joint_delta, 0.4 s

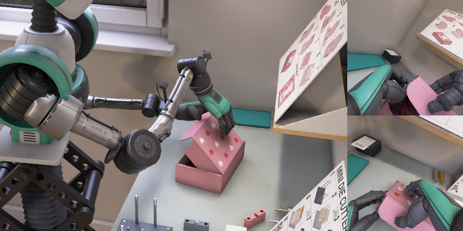R joints 57 0 -59 88 25 -98 85, 482 127 947, -15 30 -94, 93 -28 -24, 72, tips 15 3 124, 21 90 125, 4 90 125, -13 91 122, -27 93 108. L joints -16 19 -4 118 -5 -14 97, 495 186 909, 69 -68 -26, -72 -69 -11, 0, tips 18 -40 124, 21 -57 127, 4 -54 127, -12 -48 121, -28 -49 109. Torso joints 286. Base. Camera 369 -1211 1704, 0 88 -48, 100 2 2

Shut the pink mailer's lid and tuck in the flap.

R494503484515479500513499t500500500i500500500m500500500r500500500l500499500 L504507500496506498501505t499504499i499494500m500496499r500497500l500497500 B500500500
